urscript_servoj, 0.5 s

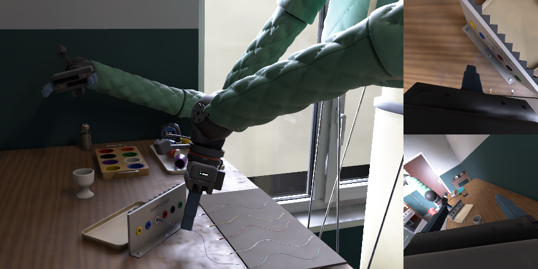R joints 22 23 2 88 101 -74 127, 859 -304 244, 38 92 -7, 89 -38 -23, 110. L joints 80 41 -113 106 -127 63 55, 751 180 45, 30 6 -95, -38 -91 -18, 0. Torso joints 813. Camera 1098 892 431, -45 -85 -26, -88 47 1
servoj([0.3925, 0.4024, 0.0390, 1.5303, 1.7613, -1.2872, 2.2086]) # right
rq_move(0) # right
servoj([1.3976, 0.7199, -1.9686, 1.8439, -2.2193, 1.0936, 0.9585]) # left
rq_move(255) # left
set_torso([0.813])

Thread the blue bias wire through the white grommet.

servoj([0.3920, 0.4023, 0.0393, 1.5299, 1.7615, -1.2873, 2.2075]) # right
servoj([1.3935, 0.7149, -1.9622, 1.8389, -2.2188, 1.0970, 0.9572]) # left
rq_move(250) # left
